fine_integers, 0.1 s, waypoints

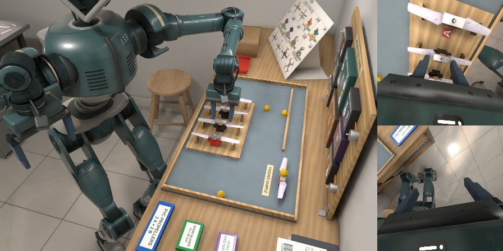R 281 -302 1059, 0 0 -100, 4 -100 0, 110. L 353 260 854, -1 0 -100, -89 -45 1, 50. Base. Camera 910 -468 1589, -54 54 -65, 73 69 -3
28053,-30216,105894,31408,650,4,11000,35282,26040,85437,26749,-16390,-112,5024,0,0,0

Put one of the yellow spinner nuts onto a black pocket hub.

28075,-30229,105930,31420,577,-8,11000,36807,30245,86437,28426,-13254,-104,3424,-27,5,5
